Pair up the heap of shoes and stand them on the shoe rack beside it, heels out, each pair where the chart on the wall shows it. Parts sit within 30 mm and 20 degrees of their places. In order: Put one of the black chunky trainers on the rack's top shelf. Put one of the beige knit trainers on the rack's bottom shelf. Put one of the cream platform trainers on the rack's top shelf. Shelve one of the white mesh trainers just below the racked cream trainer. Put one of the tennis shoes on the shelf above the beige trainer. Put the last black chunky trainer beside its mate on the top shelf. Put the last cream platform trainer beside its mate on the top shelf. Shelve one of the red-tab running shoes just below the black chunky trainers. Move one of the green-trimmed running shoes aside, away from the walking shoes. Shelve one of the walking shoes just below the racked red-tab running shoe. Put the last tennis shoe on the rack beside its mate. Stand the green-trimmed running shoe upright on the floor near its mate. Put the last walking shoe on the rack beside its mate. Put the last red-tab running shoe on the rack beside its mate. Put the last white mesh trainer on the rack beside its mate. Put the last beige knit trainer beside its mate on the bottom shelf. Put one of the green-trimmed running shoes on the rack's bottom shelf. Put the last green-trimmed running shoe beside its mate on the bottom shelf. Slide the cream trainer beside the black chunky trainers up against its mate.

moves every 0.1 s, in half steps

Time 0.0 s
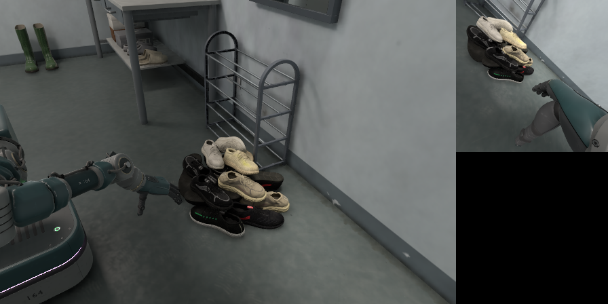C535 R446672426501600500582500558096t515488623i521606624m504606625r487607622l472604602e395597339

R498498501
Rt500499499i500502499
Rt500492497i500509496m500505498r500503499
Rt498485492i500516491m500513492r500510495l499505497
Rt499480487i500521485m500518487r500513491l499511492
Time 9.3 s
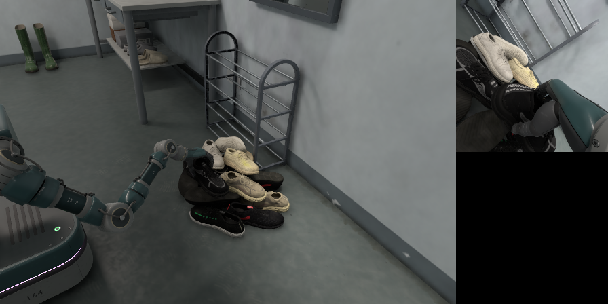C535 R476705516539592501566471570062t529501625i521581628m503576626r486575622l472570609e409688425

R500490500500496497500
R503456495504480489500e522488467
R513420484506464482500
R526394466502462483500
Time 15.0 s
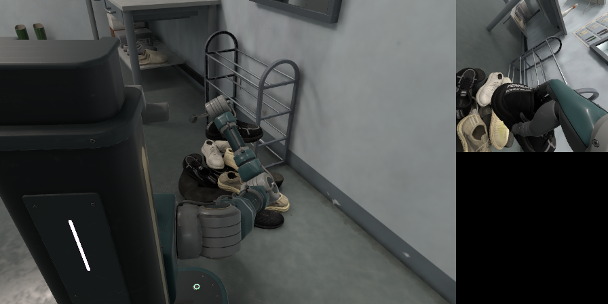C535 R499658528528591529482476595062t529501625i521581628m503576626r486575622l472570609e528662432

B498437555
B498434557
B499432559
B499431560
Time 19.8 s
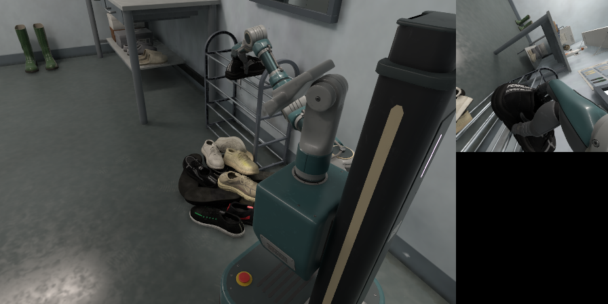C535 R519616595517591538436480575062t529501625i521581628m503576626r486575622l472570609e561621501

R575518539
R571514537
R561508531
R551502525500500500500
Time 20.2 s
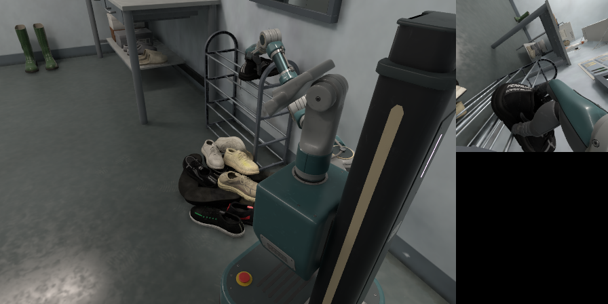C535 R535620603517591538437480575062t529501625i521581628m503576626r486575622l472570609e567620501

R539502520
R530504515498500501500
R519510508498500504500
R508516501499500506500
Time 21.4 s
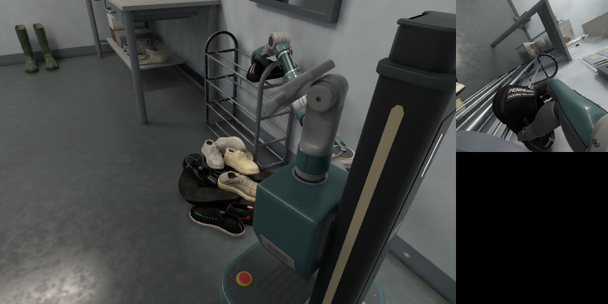C535 R541623607514592537437480575086t513495625i521597627m503594627r487594623l477580609e569619502

Rt497496499i500500499m500500499r501501499l500504500
Rt496497499i500501499m501497499r500496499l497504500
Ri500499499m501497499l496504500
Rt497500500i500497500r500498500
Ri500496500m500499500l499503500
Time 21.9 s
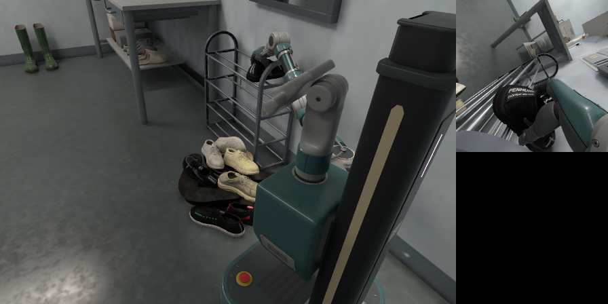C535 R541624607513592536437480575087t508491623i521593626m504591625r487592622l474586609e569619502

Ri500497499r501499500l499503500
Rl499503500
Rt500499500i500499500l499505499
hold
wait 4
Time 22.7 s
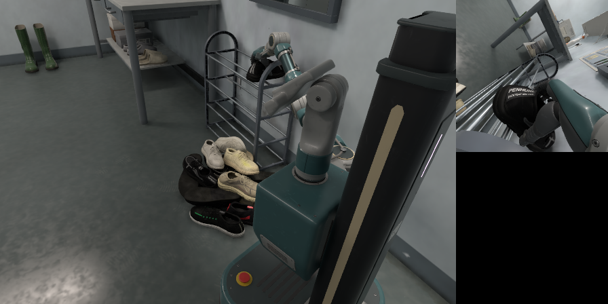C535 R541623607513592536437480575085t508490623i521591626m504591625r488591622l473591609e569619501

R479484481t507501501i500511500m500511500r500510500l499511495
R458470464t508496499i500517498m500517499r500516499l499514493
R442462454t506493498i500515496m500517498r500517498l499515492
R438460452503500500500r500510498e487506500
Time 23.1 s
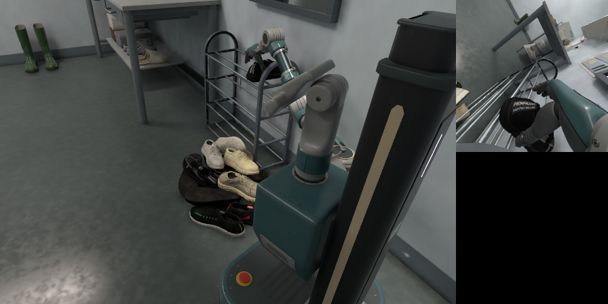C535 R532618600513592536437479575096t515486622i521606624m504609624r488609620l472605602e568621502

R423456452514500499500
R413460452529498497500t500499499
R407482452540488496500
R414508448547478495500
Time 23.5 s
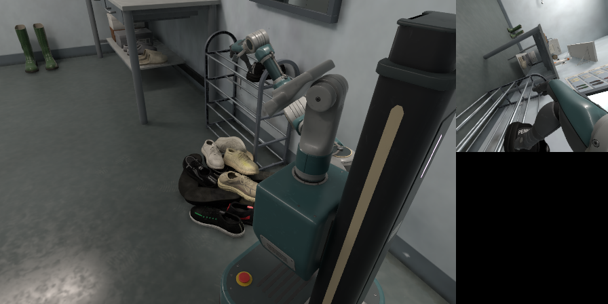C535 R514611591513581557433465565096t515484621i521605624m504611624r488611620l472608600e566629502

R432544444546466494500
R452572441541456493500
R472594440531450490500e596584482
R483606441521450488500e604564475
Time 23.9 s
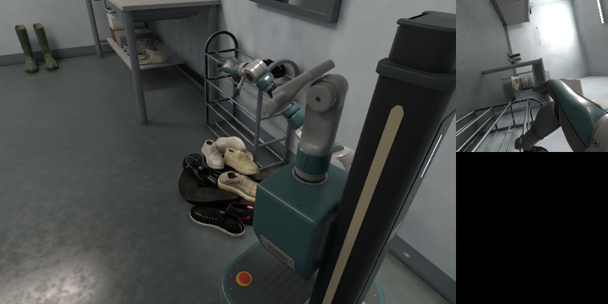C535 R504623581499563577417456535096t515484621i521605624m504611624r488611620l472608600e580649499

R495612443511450488500
R504614445506452488500
R515610449500454487500
R521612452496456485500
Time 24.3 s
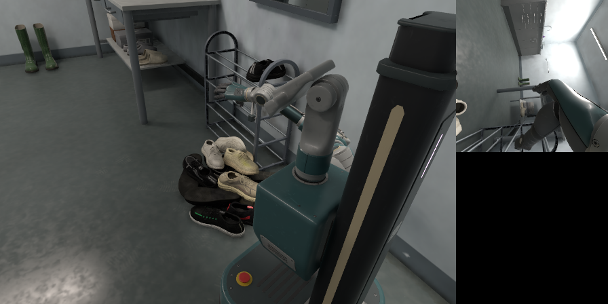C535 R503650568476560576406465498096t515484621i521605624m504611624r488611620l472608600e600655493

R529610456493460485500
R534610457489462486500
R543606460485462484500
R548604464483464483500
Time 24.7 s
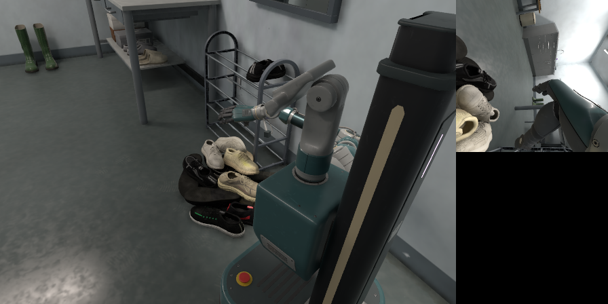C535 R509673558464569562407474474096t515484621i521605624m504611624r488611620l472608600e613654489

R550596467482466481500
R554590469479468481500
R555578473478472482500
R555570479478476482500
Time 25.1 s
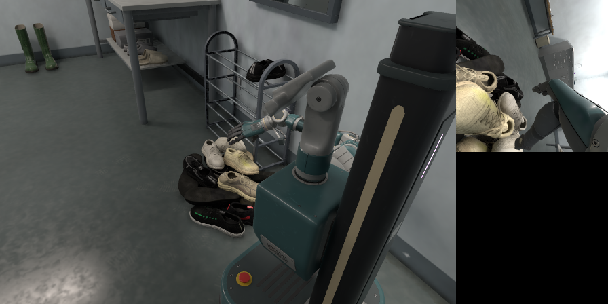C535 R520692551462582543412481457096t515484621i521605624m504611624r488611620l472608600e616657486

R553560483478478482500
R548548487481480482500
R531526490488486489500
hold
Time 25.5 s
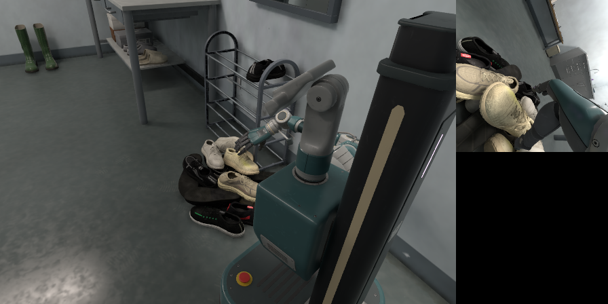C535 R528701548465589529416484449096t515484621i521605624m504611624r488611620l472608600e614658486

R502500499499500498500
hold
R500502503t500502501i501500500m500496501r500496502l500496502
R491520518494500502500t500503501i500499500m500498500
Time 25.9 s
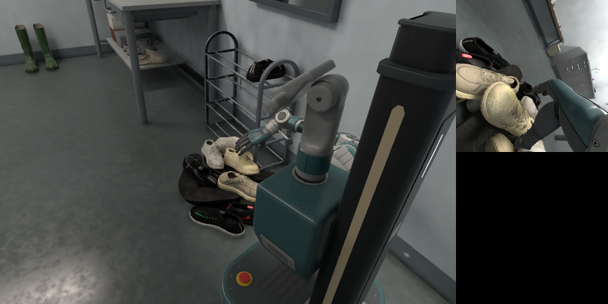C535 R528702549466590529415484449096t515485621i521604625m504609624r488609621l472605601e613658487

R483540529488500504500t500512503i500494502m500495501
R479546528487498506500t500502502i500503499m500498501
R482538519493498503500t500506502i500499500
R486530514497500503500t500496499i500505498
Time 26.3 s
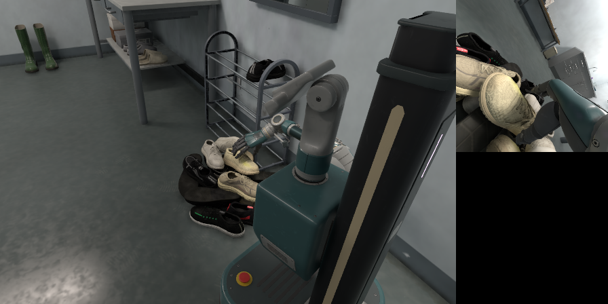C535 R524711554462590521417477450096t515492624i521600626m504606625r488607622l472604602e601664489

R490524510498500501500t500497499
R491522508t500496499
R489520506
R489520506
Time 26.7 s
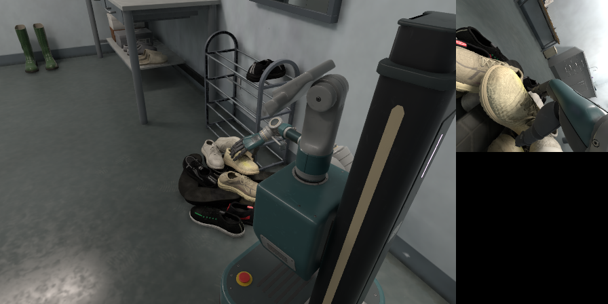C535 R522716556462590520417476450096t515487622i521601626m504606625r488607622l472604602e595666490

R491520505
R491520505
R491518505
R494510502
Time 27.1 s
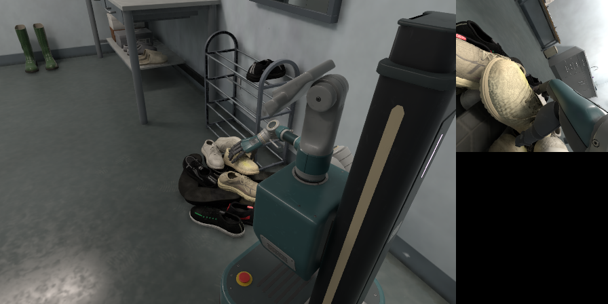C535 R520720557462590520417476450096t515487622i521601626m504606625r488607622l472604602e590667490

hold
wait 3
R500500500
R501500502
hold
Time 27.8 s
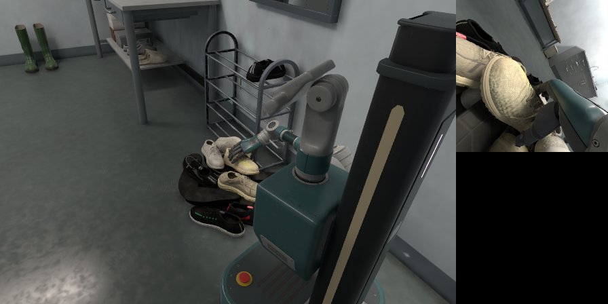C535 R521721558462590521417476450096t515487622i521601626m504606625r488607622l472604602e589668491

hold
hold
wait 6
Rt503516502i501506498m500490500r500493500l500494504
Rt504529503i501497501m500481501r499483503l499484506
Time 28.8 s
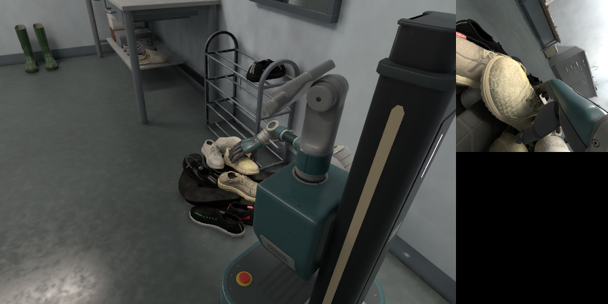C535 R521720558462590521417476450090t517497624i521603625m504600625r488602622l471601604e589667491

Rt505534502i501483504m500482501r498481503l496483507
Rt503523500i501482504m500485501r499481501l498483505
Rt504531496i500487502m500486500r501481499l501485502
Rt505540493i500486502m500485499r501484498l502490501
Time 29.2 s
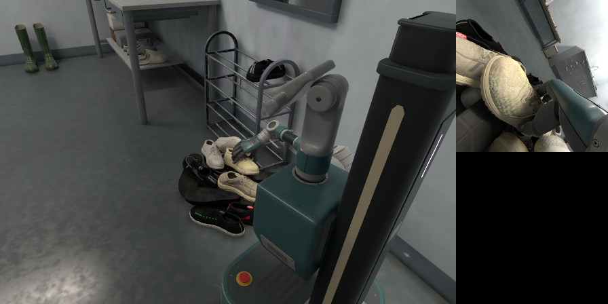C535 R521720558462590521417476450066t519508626i522592628m504586627r487581624l470577610e589667491

Rt505540492i500483501m500483497r501482497l502494500
Rt504540492i500481501r501482497l502494499
Rm500485498r502482496
Rt502542492i500484501m500487498r502482496
Rl501498499
hold
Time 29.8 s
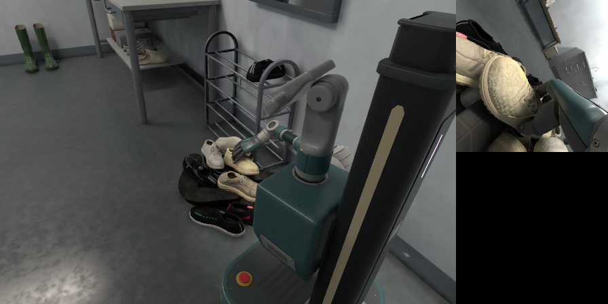C535 R520720558461590521417476449064t521506626i522589629m503583627r486577623l472570609e589667491

R499496498
R491480495
R481460489
R473444486
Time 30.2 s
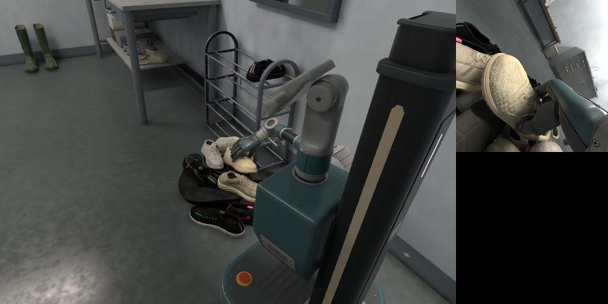C535 R518716556462590520417476450064t526506626i522589629m503582627r487573623l473569609e590667491

R470440485e517484505
R469440484
R464436481
R460434479
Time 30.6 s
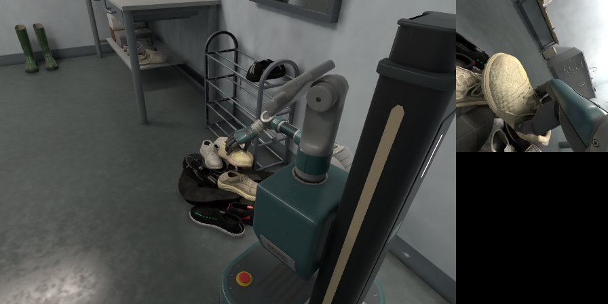C535 R511703553462590520417476450064t527506626i522589629m503581627r487573623l473569609e593664492

R458436477
R473458486
hold
R499496498
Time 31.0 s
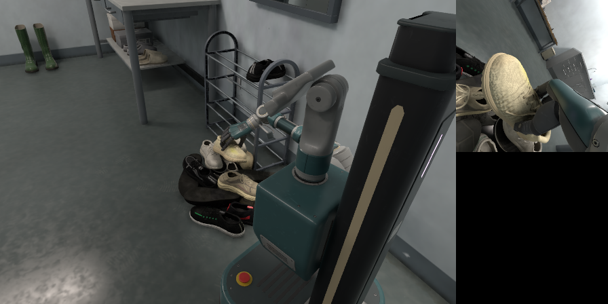C535 R506697550462590520417476450064t527506626i522589629m503581627r487573623l473569609e593662493

hold
R500492497499502498500
R497468490489514486500
R491440479476526473500
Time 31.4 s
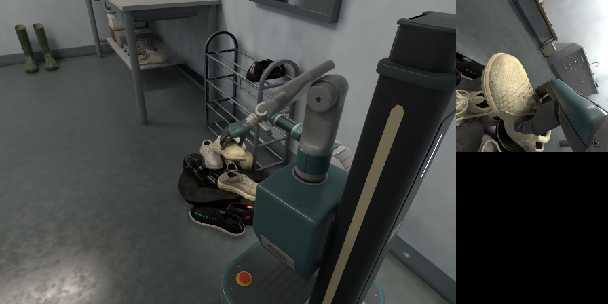C535 R506693549469594517412479457064t527506626i522589629m503581627r487573623l473569609e593660493

R480434460471532464500
R472450440474536459500
R464470421480540457500e483468514
R459484407483542457500e474474513
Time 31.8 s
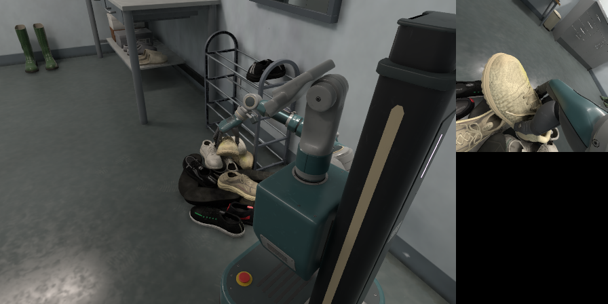C535 R501685535501600504401501484064t527506626i522589629m503581627r487573623l473569609e591653497

R454500396489542458500
R451510388494542458500
R449518387500544459500
R449528387504544461500
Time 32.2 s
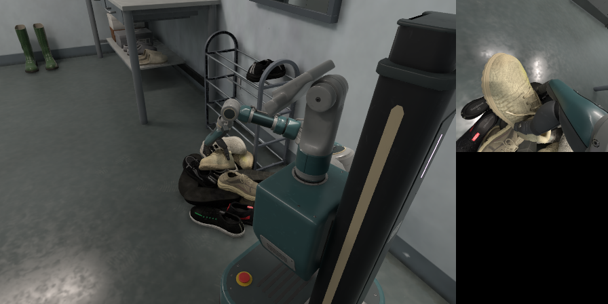C535 R493688514527596496404528510064t527506626i521589629m503581627r487573623l473569609e580651499

R451534388508542465500
R453540388512542467500
R455544390516542469500
R454550393520542471500
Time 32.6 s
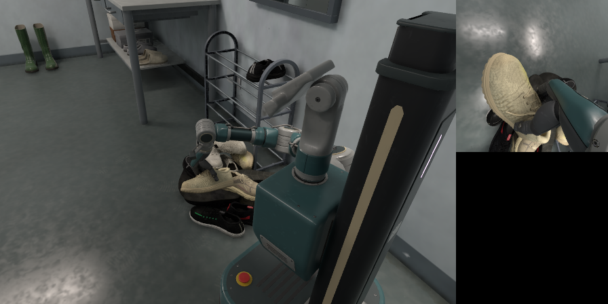C535 R482698488551586491425549544064t527506626i521589629m503581627r487573623l473569609e559655496

R456556394524542476500e387506463
R455562397528544477500e383480461
R459566402531544480500e379468452
R461572408533544484500e376468436
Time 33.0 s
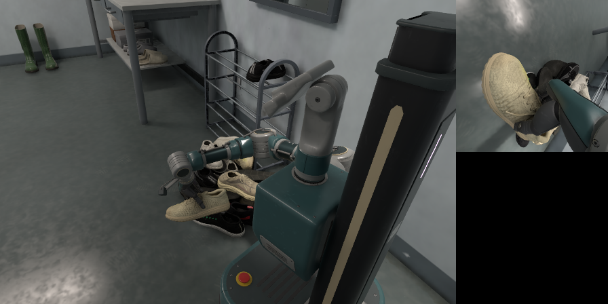C535 R474712467561578489452548574063t527506626i521589629m503581627r487573623l473569609e535653487

R466576420538544490500e389494420
R469580430542544494500e410534405
R478582444540542499500e435558404
R484578461537538504500e462570412
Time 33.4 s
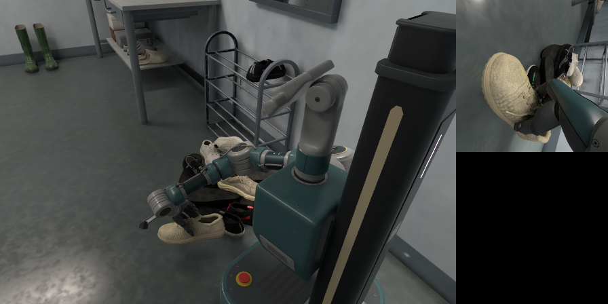C535 R468727455563578491478528593063t527506626i521589629m503581627r487573623l473569609e515657469

R492574481529528507500e482566430
R500570490519516505500e492552445
R500562497510508502500e499542457
R499554498e504538463
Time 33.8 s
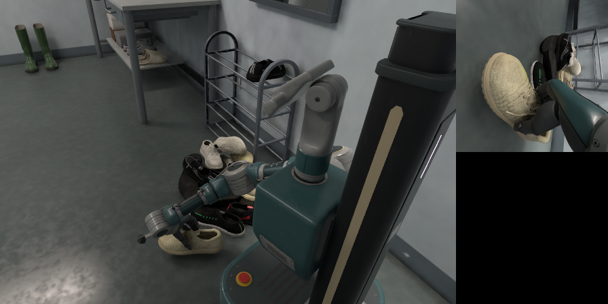C535 R467743453560580495492513599063t527506626i521589629m503581627r487573623l473569609e513669456

R500544500501500502500
R500534500
R500520500
hold
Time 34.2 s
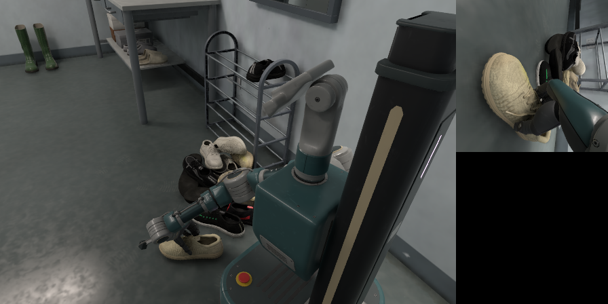C535 R467750453559580495492512599063t527506626i521589629m503581627r487573623l473569609e513673451

hold
hold
Rt491497501i500501500m500516500r500516500l501510500
Rt490495501i499500500m500519500r500519501l503512500
Rt489495500i499511497m501519500r503519500l502512499
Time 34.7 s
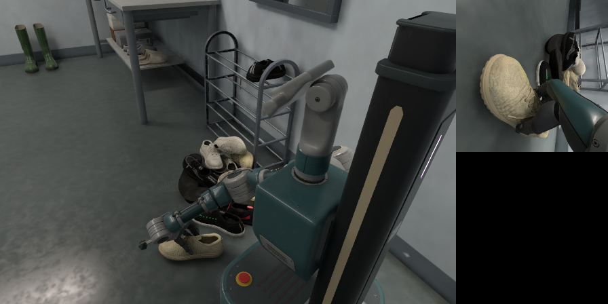C535 R467750453559580495492512599073t520504627i521590628m503594627r487585624l474578609e513673451

Rt493488496i499515496m501512498r501519498l501509499
Rt496487496i500508498m500502498r500511498l499507499
Ri501507498m500498499r499505498l499505500
Rm500497500r499499499l499504500
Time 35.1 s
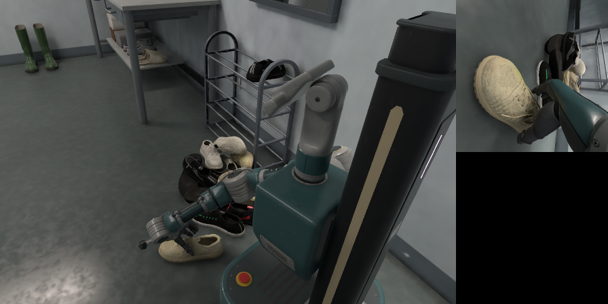C535 R467750453559580495492512599095t513491623i521599626m504602625r488602622l474588608e513673451

Rt499499500i500506498r500499500l500504500
Rm500499500l499505499
Rl499506498
Rl499507497
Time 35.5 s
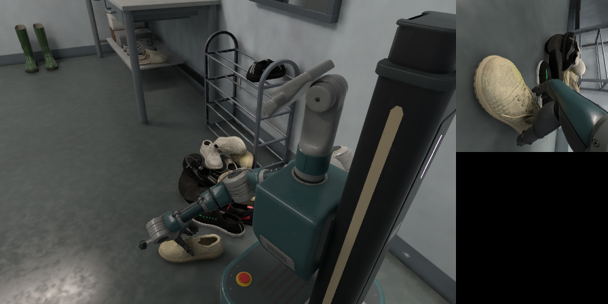C535 R467750453559580495492512599096t512489623i521602625m504600625r488601622l473596606e513673451

R500500500l499505498
R497496500t503500501i500502500m500504500r500504500l499506497
R486474501t503495498i500507497m500509498r500509498l500507496
R471446503
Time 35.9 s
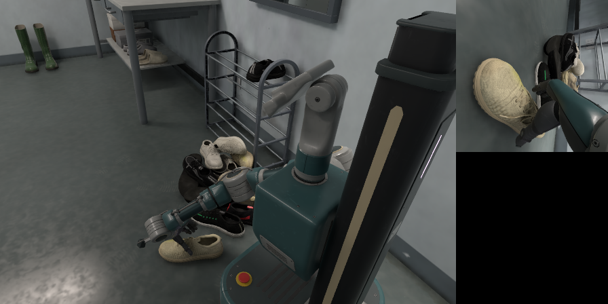C535 R465746453559580495492512599096t515486622i521606624m504607624r488607621l472604602e512672451

R456426502500496500500l500504497
R446418503501486502500
R428418507504468502500
R417424508505450503500
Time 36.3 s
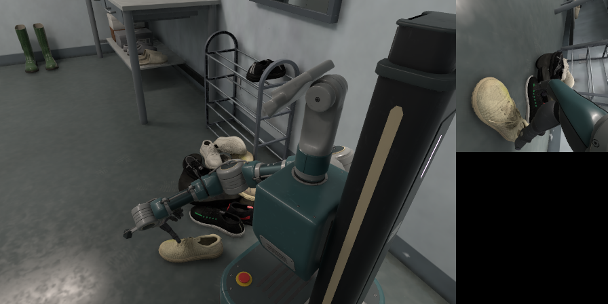C535 R452730454558581506476511596096t515484621i521609622m504609624r488609620l472607600e506663450

R419430511508440504500e483462501
R432436514508436504500e501478520
R446444516507436505500e513486538
R460450517507436505500e524492552
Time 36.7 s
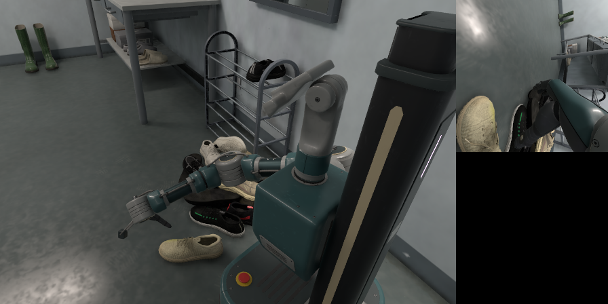C535 R438717459547582534435505576096t515485622i521609622m504609623r488609620l472607600e505657453

R474458516507436505500e538504562
R487464513507436505500e547506568
R499472511507438505500e550488575
R509478511507438505500e554472580
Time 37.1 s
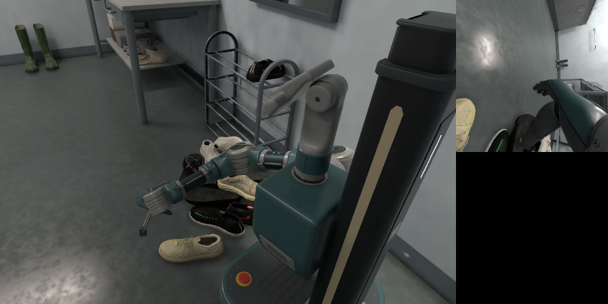C535 R434710462522580555408499539096t515485621i521609622m504609623r488610620l472607600e513656467

R523486510507438505500e563472581
R533492506507438505500e574476579
R544498503505436503500
R554504503505436503500
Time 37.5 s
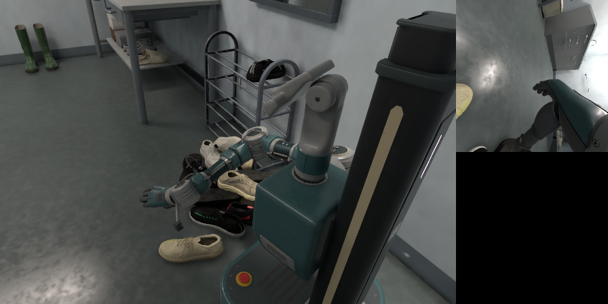C535 R441708463492578563400495493096t515485621i521609622m504609623r488610620l472607600e528650484

R564514500505438503500
R573520498505438503500
R580526494505438503500e609484548
R586530495505438503500e610480540
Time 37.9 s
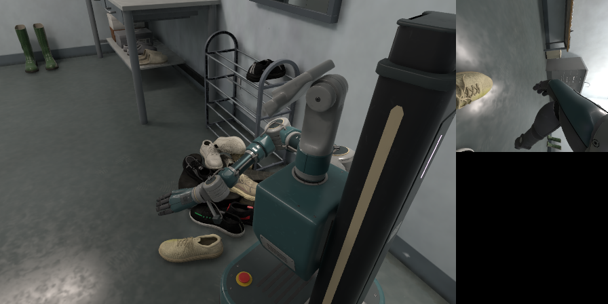C535 R455712462462574555414493449096t515485621i521609622m504609623r488610620l472607600e550648495

R592538493505436503500
R596544492505436503500
R601552491505438503500
R603556491505438503500
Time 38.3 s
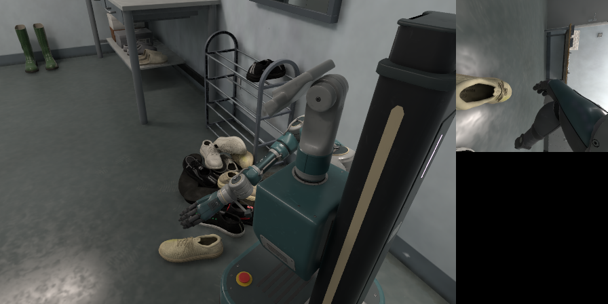C535 R474720459438570535446494416096t515485621i521609622m504609623r488610620l472607600e573646500

R602562492507438502500
R596564492507442502500
R586564492504446502500
R577562494504452502500
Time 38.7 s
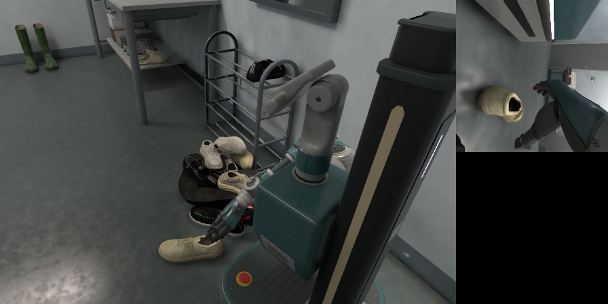C535 R493732455426566510485497401096t515485621i521609622m504609623r488610620l472607600e590650498

R567558497506456501500
R557552498504462499500
R534532498503476500500
hold
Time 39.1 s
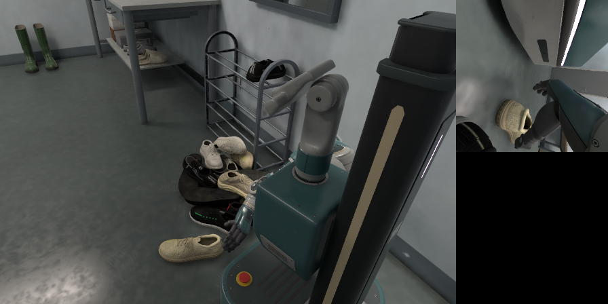C535 R503741454425565494507500400096t515485621i521609622m504609623r488610620l472607600e593654496

hold
R498500501
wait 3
R497500500
hold
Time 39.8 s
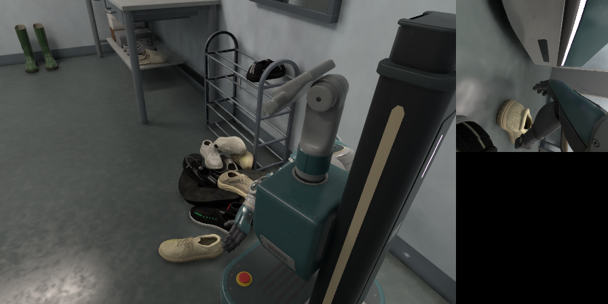C535 R503741454425566495507500400096t515485621i521609622m504609623r488610620l472607600e593654496

hold
R500500500
hold
R490510503496498498500
R471528505490494498500
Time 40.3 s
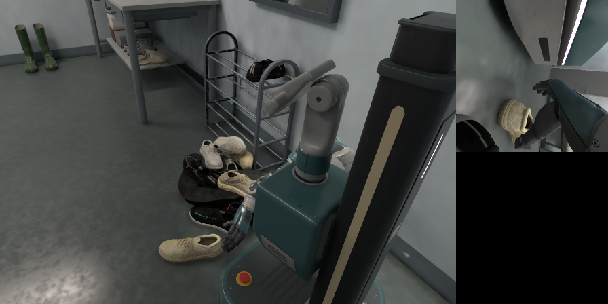C535 R502742454425566494507499400096t515485621i521609622m504609623r488610620l472607600e592654496

R459538507490492498500
R463534505492494499500
R471526503494496499500
R477522500496498498500
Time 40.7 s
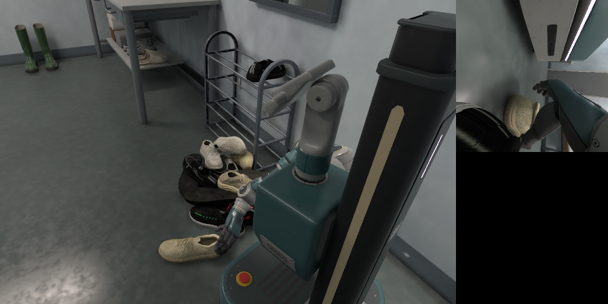C535 R494749455426566485512492401096t515485621i521609622m504609623r488610620l472607600e582662494

R479518499
R480516498
R482516499
R483516498
